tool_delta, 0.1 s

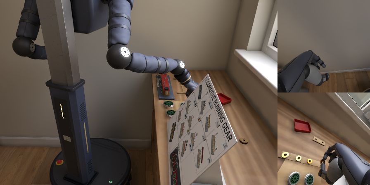R 291 599 967, 4 100 -1, 97 -4 -24, 4, tips 18 32 107, 19 59 109, 7 44 64, -10 42 58, -21 41 53. L -517 669 1418, 0 100 0, 38 0 -92, 10, tips 15 -29 124, 15 -64 126, 6 -44 74, -10 -40 66, -22 -39 59. Base. Camera 1418, 0 49 87, 100 -1 0

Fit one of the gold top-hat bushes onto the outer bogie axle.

R528468482501500495496t500504498i501495497m500500500r500500500l500499501 L500500500t500500500i500500499m500500499r500500500l500500500
